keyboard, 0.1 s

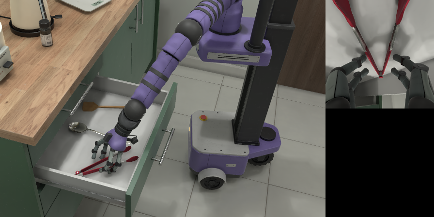R -153 1153 968, -46 85 -27, 49 -2 -87, 60, tips 18 -38 147, 18 38 147, -18 35 146, -18 -36 146. Camera 1178, 4 67 74, 100 -6 0

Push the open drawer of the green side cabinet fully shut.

> r6 x6 index 0 -1 0
